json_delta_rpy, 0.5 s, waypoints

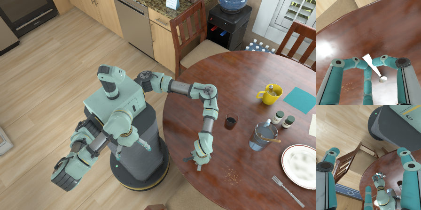R 310 -123 1273, 0 0 -100, 0 100 0, 142, tips 0 -82 147, 71 41 147, -71 41 147. L 537 121 950, 0 0 -100, -100 0 0, 9, tips 0 18 133, 8 -6 130, -7 -6 130. Camera 720 -264 2221, -42 33 -84, 71 70 -8

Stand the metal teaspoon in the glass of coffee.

{"right": {"position": {"x": 0.2, "y": 0.0, "z": -0.1}, "rotation": {"roll": -0.1, "pitch": 0.0, "yaw": 0.0}}, "left": {"position": {"x": 0.4, "y": 26.6, "z": 80.3}, "rotation": {"roll": -0.4, "pitch": -0.1, "yaw": 0.3}, "grip": 0.00, "thumb": {"thumb_x": 0.0, "thumb_y": -7.4, "thumb_z": -3.4}, "index": {"index_x": -3.7, "index_y": 4.5, "index_z": -1.5}, "middle": {"middle_x": 2.6, "middle_y": 2.7, "middle_z": -1.7}}}
